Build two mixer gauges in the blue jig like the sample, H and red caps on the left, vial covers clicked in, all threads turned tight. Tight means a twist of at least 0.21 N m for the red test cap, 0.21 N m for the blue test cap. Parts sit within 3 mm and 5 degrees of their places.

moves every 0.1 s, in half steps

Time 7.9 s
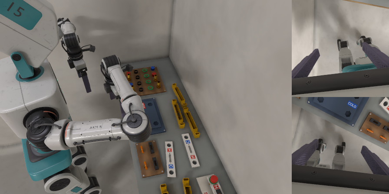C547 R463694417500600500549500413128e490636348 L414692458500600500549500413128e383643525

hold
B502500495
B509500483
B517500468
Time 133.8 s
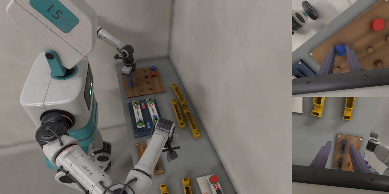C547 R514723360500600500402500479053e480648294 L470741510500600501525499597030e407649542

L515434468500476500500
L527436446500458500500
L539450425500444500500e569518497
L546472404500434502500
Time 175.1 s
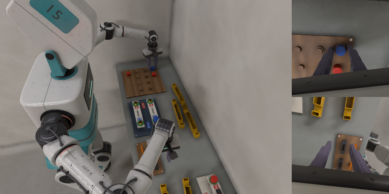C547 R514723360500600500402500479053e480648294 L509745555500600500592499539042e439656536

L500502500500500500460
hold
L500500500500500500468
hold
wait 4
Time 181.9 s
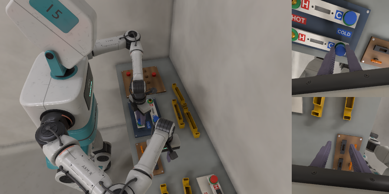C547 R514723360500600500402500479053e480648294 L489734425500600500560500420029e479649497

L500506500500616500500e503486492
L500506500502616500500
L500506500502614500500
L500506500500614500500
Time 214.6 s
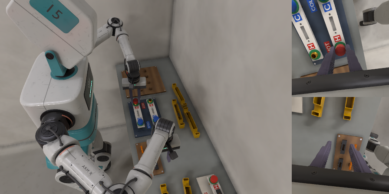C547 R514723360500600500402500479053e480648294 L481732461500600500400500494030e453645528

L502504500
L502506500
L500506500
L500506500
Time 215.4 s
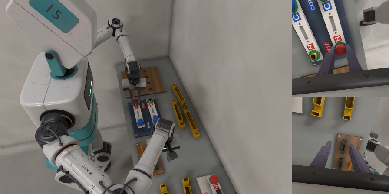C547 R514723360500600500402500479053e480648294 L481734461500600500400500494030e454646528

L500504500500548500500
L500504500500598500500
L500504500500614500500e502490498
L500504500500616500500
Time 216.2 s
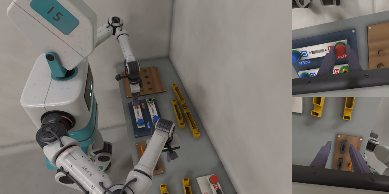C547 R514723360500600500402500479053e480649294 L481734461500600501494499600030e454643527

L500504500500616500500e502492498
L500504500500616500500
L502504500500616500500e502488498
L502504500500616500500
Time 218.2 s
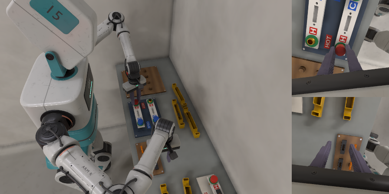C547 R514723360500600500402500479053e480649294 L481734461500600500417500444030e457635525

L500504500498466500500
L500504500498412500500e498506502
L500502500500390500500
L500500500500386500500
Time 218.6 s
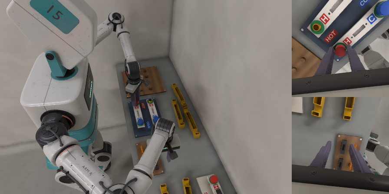C547 R514723360500600500402500479053e480648294 L481735461500600500468500405037e456636525

L500500500500384500500e497506504
L500500500500384500500
L500500500500384500500
L500500500500384500500e497504506
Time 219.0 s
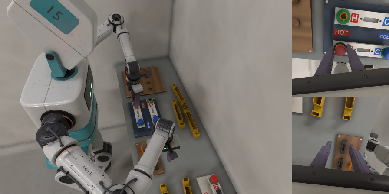C547 R514723360500600500402500479053e480649294 L481735461500600500554500416037e456638526

L500500500500386500500
L500500500500386500500
L500500500500384500500e497506504
L500500500500384500500
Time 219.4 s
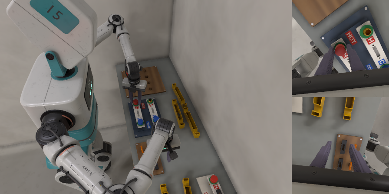C547 R514723360500600500402500479053e480648294 L481735461500600500599500489037e456640526

L500500500500386498500
L500500500498386498500e495504503
L498500500498384500500
L500500500500384500500
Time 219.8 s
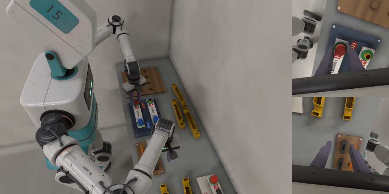C547 R514723360500600500402500479053e480648294 L481735461500600500572500570037e455641527

L500500500500386500500
L500500500500386500500e497506504
L500500500500384500500
L502500500500384500500
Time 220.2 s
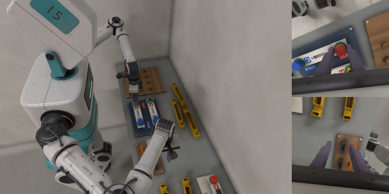C547 R514723360500600500402500479053e480649294 L481735461500600500491500600037e455644527

L500500500500384500500e497506504
L500502500500386500500
L500500500500386500500e497502504
L500500500500384500463
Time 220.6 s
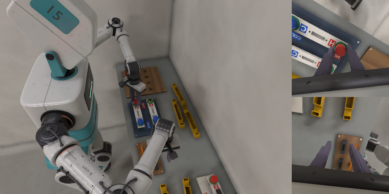C547 R514723360500600500402500479053e480649294 L481735462500600500417500556037e454645528

L500500500500384500500
L500500500500394500500
L500500500500434500500
hold
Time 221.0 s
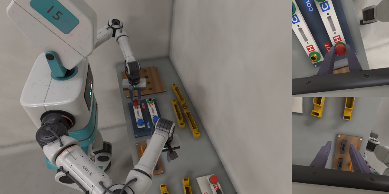C547 R514723360500600500402500479053e480649294 L481735461500600500400500497030e453647528

hold
L500500500500500500500
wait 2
L500502500500548500500e503490496
L500502500500598500500
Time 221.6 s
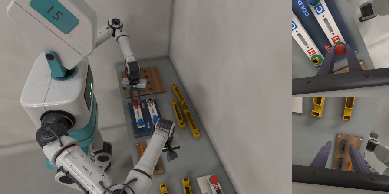C547 R514723360500600500402500479053e480649294 L481735461500600500403500523030e453646528

L500502500500614500500
L500502500500614500500e502490498
L500502500500612500500
L500502500502614500500
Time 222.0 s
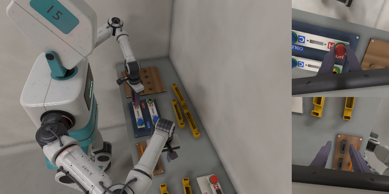C547 R514723360500600500402500479053e480649294 L481735461500600500455500589030e454645528

L500502500502614498500e505492497
L500502500500614500500
L502502500500614500500e502490498
L502502500500614500500
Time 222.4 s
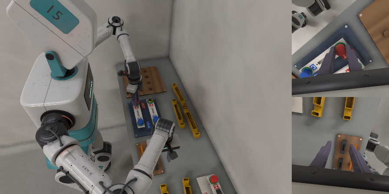C547 R514723360500600500402500479053e480649294 L481735461500600500540500592030e455643527

L502502500500614498500
L502502500500614498500e503492496
L502502500500614498500
L502502500500614498500
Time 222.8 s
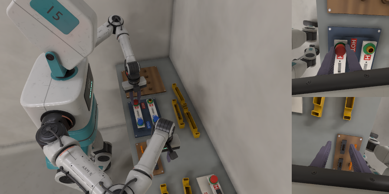C547 R514723360500600500402500479053e480649294 L481735461500600500596500529030e455641527

L502502500500614500500e505490495
L502502500500614500500
L502502500500614498500
L502500498500614498500e502488498
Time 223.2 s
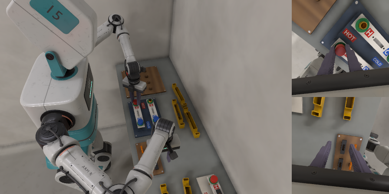C547 R514723360500600500402500479053e480648294 L481735462500600500583500445030e455640526

L502502498500614498500
L502502498500614500500
L502502498500614500500e502490498
L502502498498614500500
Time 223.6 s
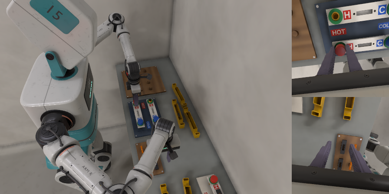C547 R514723360500600500402500479053e480649294 L481735462500600501511501401030e456637525

L500500498498614500500
L500500498498614498500e501492496
L500502498498614498500
L500500498500608500510
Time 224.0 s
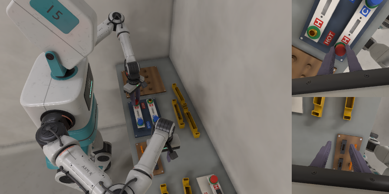C547 R514723360500600500402500479053e480648294 L481735462501600500431501427030e457636525

L500500500500574500507
hold
L500500500498464500500
L500500498498410500500e500504498
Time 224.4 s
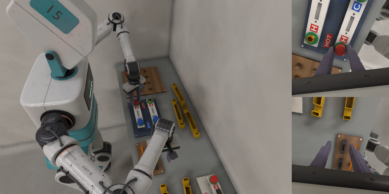C547 R514723360500600500402500479053e480648294 L481735461501600500431500428037e456636525

L500502500500388500500
L500500500500384502500
L500500500498384500500e498506502
L500500500500386500500
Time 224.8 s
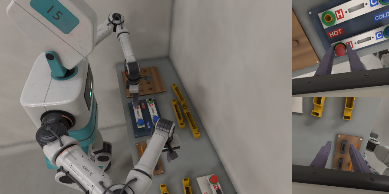C547 R514723360500600500402500479053e480649294 L481735461501600500512500401037e456637525

L500500500500386500500
L500500500500384500500
L500500500498384500500e495506505
L500500500498384500500
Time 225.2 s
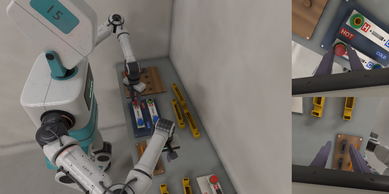C547 R514723360500600500402500479053e480648294 L481735461501600500585500447037e456639526

L500500500500384500500
L500500502500386500500e498508502
L500500500500386500500
L500500500498384500500e498506500
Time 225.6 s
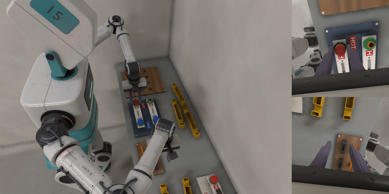C547 R514723360500600500402500479053e480649294 L481735461500600500595500532037e455641527

L500500500498384500500
L500500500500386500500
L500500500500386500500e500504500
L500500500500384500500
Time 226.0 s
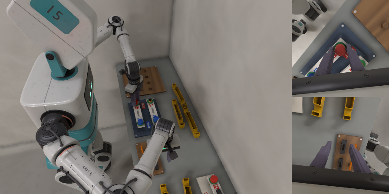C547 R514723360500600500402500479053e480649294 L481735461500600500535500594037e455642527

L500500500500384500500
L500502500500386500500
L500500500500386500500e498508502
L500500500500384500500
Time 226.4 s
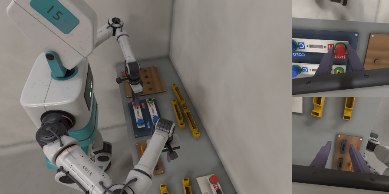C547 R514723360500600500402500479053e480649294 L481735461500600500450500586037e454645528

L500500500500384500500e500506498
L500500500500386500463
L500500500500386500500
L500500500500392500500e500506500
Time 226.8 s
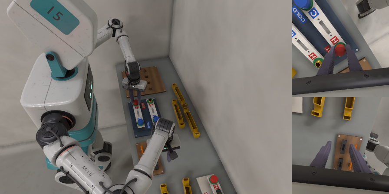C547 R514723360500600500402500479053e480649294 L481735462500600500401500517030e453647528

L500500500500434500500
L500500500500478500500
hold
hold
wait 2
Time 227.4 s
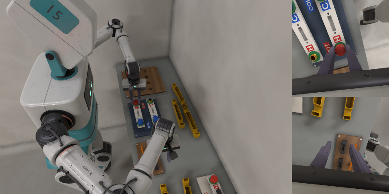C547 R514723360500600500402500479053e480648294 L481735462500600500400500497030e453647528

L500500498500548500500
L500500498500598500500
L500502500500612500500e503490496
L500502500500614500500
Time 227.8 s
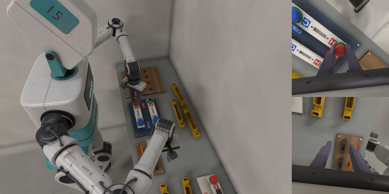C547 R514723360500600500402500479053e480649294 L481735461500600500421500562030e454646528

L500500500500614500500
L500502500500614500500e505488495
L500502500500614500500
L500502500500614498500
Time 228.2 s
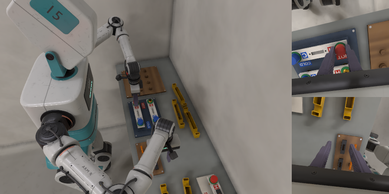C547 R514723360500600500402500479053e480649294 L481735461500600500497500600030e454644528

L500502500500614498500
L502502500502614500500e507488495
L502502500502614500500
L502502500500614500500
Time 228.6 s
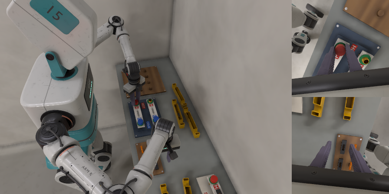C547 R514723360500600500402500479053e480649294 L481735461500600500575500566030e455642527

L502502500500614498500e502488498
L502502500500614498500
L502502500500614498500
L502502500500614500500
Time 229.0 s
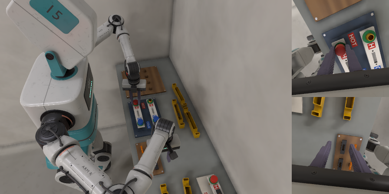C547 R514723360500600500402500479053e480648294 L481735461500600500599500485030e456640526

L502500500500614500500e503490496
L502500500500614498500
L502500498500614498500
L502500498500614500500e502492498
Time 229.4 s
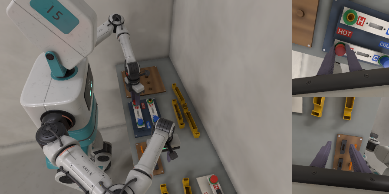C547 R514723360500600500402500479053e480649294 L481735462500600501552501414030e456639526

L502500498498614500500
L502500498498614500500e500488498
L502500498498614498500
L502500498500614498500
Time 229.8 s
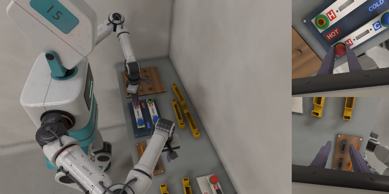C547 R514723360500600500402500479053e480648294 L481736462500600500467500405030e456637525

L500500498500614500500e503492496
L500500498500608500510
L500500498498574500507
hold
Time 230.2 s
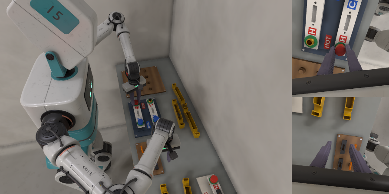C547 R514723360500600500402500479053e480649294 L481736461500600500417500445036e457636525

L500500498500464500500
L500502500500410500500e500502502
L500502502500388500500
L500500502500384500500
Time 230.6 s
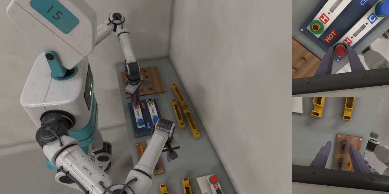C547 R514723360500600500402500479053e480648294 L481736462500600500468500405037e457636525

L500500500498384500500e495508503
L500500500498384500500
L500500500500384500500
L500500500500386500500e500504502
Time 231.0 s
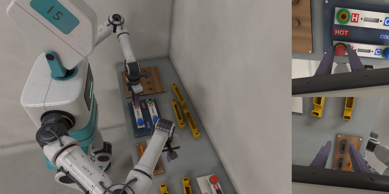C547 R514723360500600500402500479053e480649294 L481736462500600500554500416037e456639526

L500500500500386500500
L500500500500384500500
L500500500498384500500
L498500500498386500500e495508503
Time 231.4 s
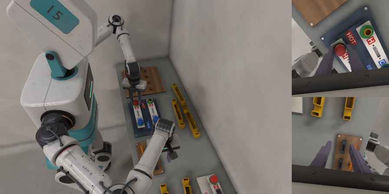C547 R514723360500600500402500479053e480649294 L481736462500600500599500488037e455641527

L498500500500386500500
L500500498500384500500e500504502
L502500500500384500500
L500500500500386500500
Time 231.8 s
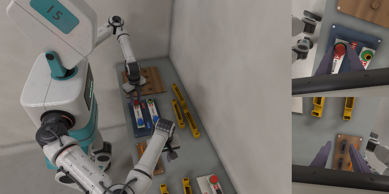C547 R514723360500600500402500479053e480649294 L481736461500600500572500569037e455642527

L500500500500386500500e497506504
L500500500500384500500
L500500500500384498500
L500500500500386498500e498510502
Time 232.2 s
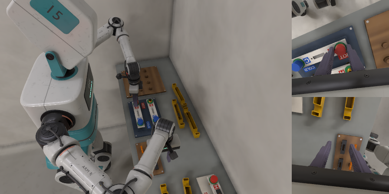C547 R514723360500600500402500479053e480649294 L481736461501600500492500600037e455644527

L500500500498386500500
L500500500498384500500e498504500
L500500500500384500500
L500500500500386500463
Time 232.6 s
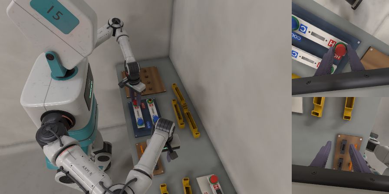C547 R514723360500600500402500479053e480649294 L481736461501600500418500557037e454646528

L500502500500384500500
L500500500500392500500e500506502
L500500500500434500500
L500500500500478500500
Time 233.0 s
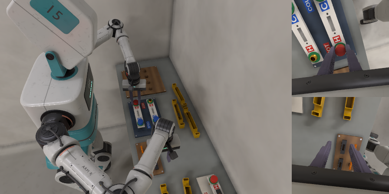C547 R514723360500600500402500479053e480648294 L481736462501600500400501499029e454647528

hold
hold
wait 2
L500500500500548500500
L500500500500598500500e500488498
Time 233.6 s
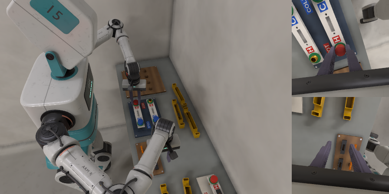C547 R514723360500600500402500479053e480649294 L481736461501600500401501512029e454647528

L500500500500614500500
L500500500500614500500
L500500500500614500500
L500500500502614500500e507486495
